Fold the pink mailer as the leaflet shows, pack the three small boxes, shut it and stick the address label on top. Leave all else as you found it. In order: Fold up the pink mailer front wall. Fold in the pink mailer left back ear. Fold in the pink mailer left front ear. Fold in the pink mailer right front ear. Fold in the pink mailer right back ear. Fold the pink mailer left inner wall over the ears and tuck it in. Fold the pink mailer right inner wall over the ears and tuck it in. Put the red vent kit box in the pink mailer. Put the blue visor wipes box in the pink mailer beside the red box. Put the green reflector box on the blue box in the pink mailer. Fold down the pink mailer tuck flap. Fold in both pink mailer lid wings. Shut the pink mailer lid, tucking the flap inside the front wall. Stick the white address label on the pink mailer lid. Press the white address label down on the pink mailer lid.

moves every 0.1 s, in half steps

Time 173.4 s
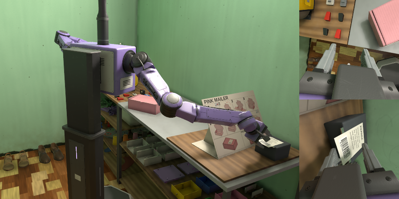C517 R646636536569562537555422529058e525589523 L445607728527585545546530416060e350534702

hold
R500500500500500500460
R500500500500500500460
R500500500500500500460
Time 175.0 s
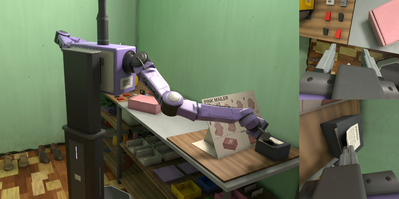C517 R647631536569562537555421529000e526587522 L445607728527585545546530416060e350534702

R515440508
R517434510
R519430512
R519434512
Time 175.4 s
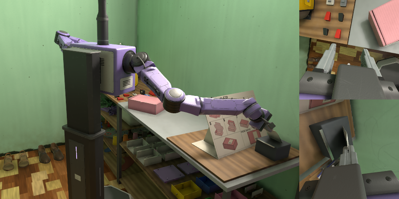C517 R650620538569562537555422529000e528582520 L445607728527585545546530416060e350534702

R515452508
hold
R502492502
Re500508504
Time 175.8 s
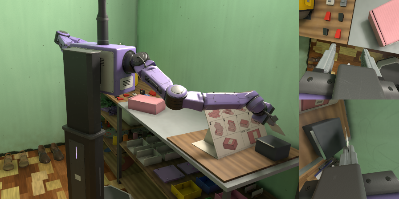C517 R652614539569562537555422529000e530579520 L445607728527585545546530416060e350534702

R500500500
hold
hold
hold
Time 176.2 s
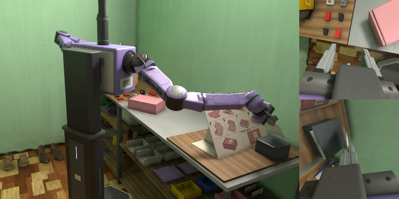C517 R652614539569562537555421529000e530580521 L445607728527585545546530416060e350534702

hold
hold
R498500500
hold
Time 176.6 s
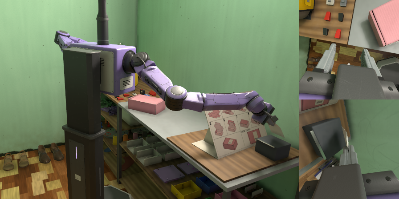C517 R652614539569562537555422529000e530580521 L445607728527585545546530416060e350534702

hold
hold
R490468517
R480436535
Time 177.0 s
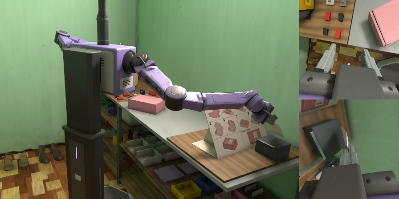C517 R651611540569562537555421528000e529580520 L445607728527585545546530416060e350534702

R472408552500498500500
R467400560e484476480
R461398567e488478483
R458400573500498500500e490478485
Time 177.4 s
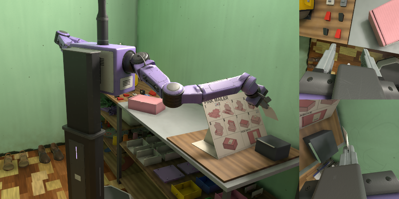C517 R645594551569562538555421529000e526575516 L444607728527585545546530416060e350534702

R455404578500496500500e492476487
R451406584500496500500e501474492
R446412589500494502500e504476496
R442418593e508474497
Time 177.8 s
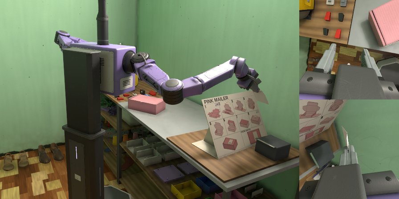C517 R636577566568562539554422531000e525571514 L445607728527585545546530416060e350534702

R439428596498494502500e512478501
R437434600498494500500
R434442604500492500500
R432450605500492502500
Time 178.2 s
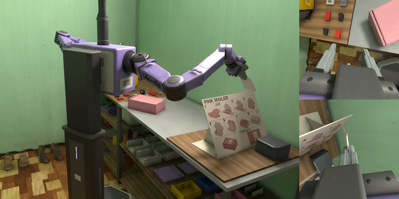C517 R625566583566563541553422533000e527567514 L445607728527585545546530416060e350534702

R428460607500492502500
R426470607500492502500
R424478609500492502500
R422484610500490500500
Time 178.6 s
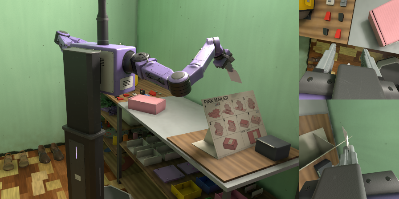C517 R612561603564563544553423535000e532563517 L445607728527585545546530416060e350534702

R420492610498490500500
R420500608498490502500
R418506606500490502500
R418512606500490502500
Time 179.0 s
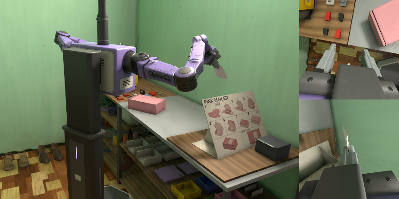C517 R598561622561564547551423539000e539558522 L445607728527585545546530416060e350534702

R417516604500490500500
R417522604500490500500
R417528602500488500500
R415532600500488502500
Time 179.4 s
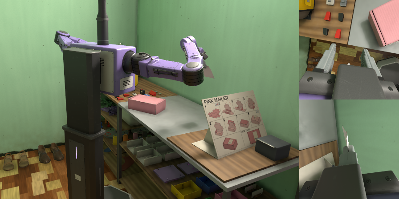C517 R583565640558564550548423542000e548554531 L445607728527585545546530416060e350534702

R415536598500488502500
R415540596500488500500
R414544595500488500500
R412546593502488500500
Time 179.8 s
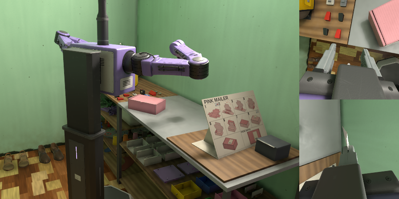C517 R568572658554565554546424546000e557550545 L445607728527585545546530416060e350534702

R412548591502488500500
R412552589502488500500
R411554587500488500500e521494614
R411558583500488500500e515504613
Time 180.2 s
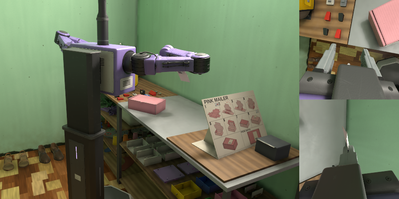C517 R552581674550564558542423548000e562547564 L445607728527585545546530416060e350534702

R411560581502488500500e505508616
R410560579502488500500e499512613
R408562575502488500500e488516618
R406564573502488500500e481524615
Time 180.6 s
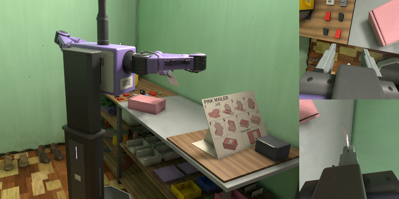C517 R537592688546564562539423551000e562549585 L445607728527585545546530416060e350534702

R405566569502488500500e475526612
R407564567502490500500e468528604
R412560559502490500500e464528593
R419556548502490500500e461530581
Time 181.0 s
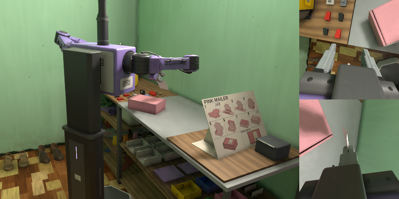C517 R520604699543563565535422552000e557554604 L444607728527585545546530416060e350534702

R428546539502492498500e463530567
R437540529502494500500
R446534522502494500500
R454528517
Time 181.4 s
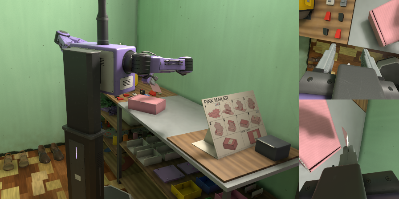C517 R509611705540562567533422553000e551559615 L445607728527585545546530416060e350534702

R455526515500496500500
R459522515500496500500
R471516509
hold
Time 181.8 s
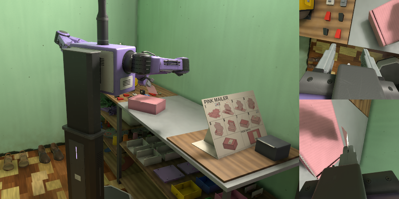C517 R503614707539562568532422553000e547560621 L444607728527585545546530416060e350534702

hold
hold
hold
hold
hold
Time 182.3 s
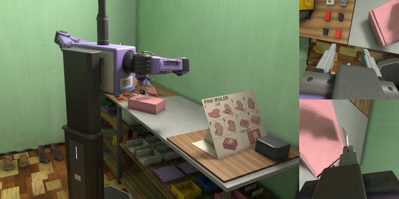C517 R503615707539562568532422553000e547561621 L445607728527585545546530416060e350534702

R502498502
hold
hold
hold
